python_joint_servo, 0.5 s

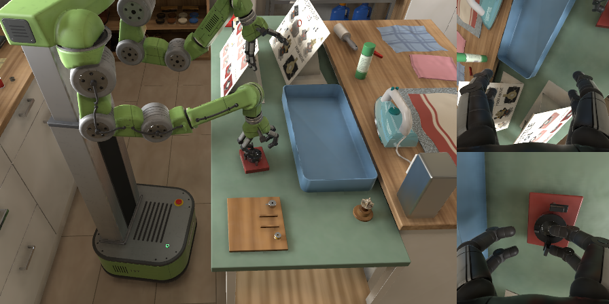R joints -21 -10 72 44 142 114 -40, 539 -20 57, 19 7 -98, -89 -40 -20, 49, tips 18 -33 131, 18 32 131, -18 33 131, -18 -32 131. L joints 6 -16 84 76 117 152 144, 537 244 289, 50 5 -87, -72 -53 -45, 126, tips 18 74 147, 18 -74 147, -18 -74 147, -18 74 147. Torso joints 686. Camera 535 -984 1026, -8 69 -72, 99 12 0
right.servo_j([-0.373, -0.179, 1.250, 0.768, 2.472, 1.998, -0.705])
right.gripper.move(0.049)
right.move_thumb(0.018, -0.033, 0.131)
right.move_index(0.018, 0.032, 0.131)
right.move_middle(-0.018, 0.033, 0.131)
right.move_ring(-0.018, -0.032, 0.131)
left.servo_j([0.099, -0.271, 1.458, 1.333, 2.037, 2.647, 2.507])
left.gripper.move(0.126)
left.move_thumb(0.018, 0.074, 0.147)
left.move_index(0.018, -0.074, 0.147)
left.move_middle(-0.018, -0.074, 0.147)
left.move_ring(-0.018, 0.074, 0.147)
torso.move(0.686)

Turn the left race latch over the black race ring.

right.servo_j([-0.333, -0.255, 1.289, 0.814, 2.474, 2.010, -0.751])
right.move_thumb(0.018, -0.032, 0.131)
right.move_middle(-0.018, 0.032, 0.131)
left.servo_j([0.099, -0.272, 1.459, 1.333, 2.036, 2.648, 2.506])
